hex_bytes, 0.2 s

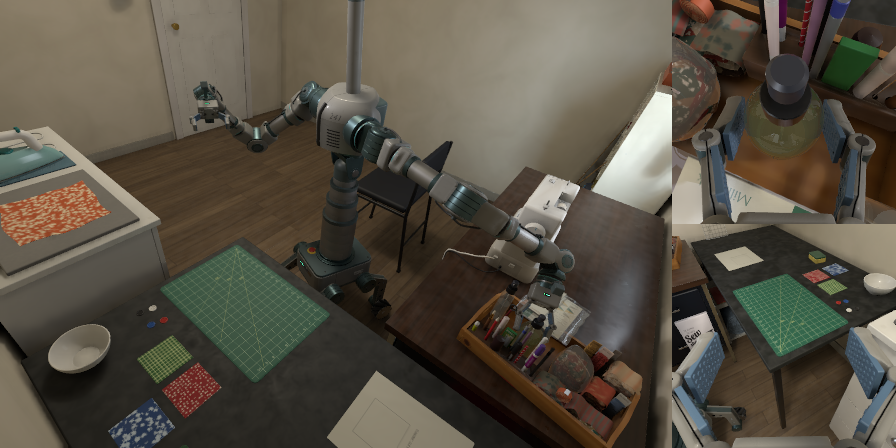R -382 545 1187, 34 21 -92, -94 0 -35, 96. L 618 781 584, -37 63 -68, -87 1 48, 61. Base. Camera 864, 6 62 79, 99 -10 0

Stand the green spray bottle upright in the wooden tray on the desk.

8008008008008008000007FA8028058008008006C3800800800
